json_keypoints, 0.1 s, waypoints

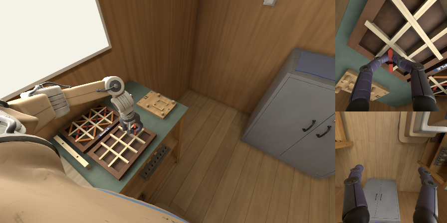R 263 -375 343, 0 0 -100, 0 100 0, 126, tips 0 -74 146, 0 74 147. L 363 414 44, 9 4 -100, -68 73 -4, 3, tips 0 9 145, 0 -11 146. Base. Head 31 49. Camera 82 41 692, 56 34 -75, 52 -85 0
{"right": {"points": [263.6, -374.8, 463.4, 263.4, -447.7, 343.3, 263.5, -301.6, 343.5], "thumb": [0.0, -74.4, 146.1], "index": [0.0, 73.6, 146.7]}, "left": {"points": [351.8, 409.6, 163.9, 355.0, 422.3, 44.0, 370.5, 405.4, 44.9], "thumb": [0.0, 8.7, 144.8], "index": [0.0, -10.8, 145.6]}, "base": [0.0, 0.0, 0.000], "head": [0.549, 0.851]}

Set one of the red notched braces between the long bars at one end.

{"right": {"points": [263.3, -374.3, 463.6, 263.2, -447.2, 343.5, 263.2, -301.1, 343.7]}, "left": {"points": [356.6, 413.2, 160.7, 356.7, 421.2, 40.5, 370.3, 406.5, 41.2], "thumb": [0.0, -17.9, 127.8], "index": [0.0, 29.8, 117.2]}, "base": [0.5, 0.0, -0.001], "head": [0.538, 0.851]}
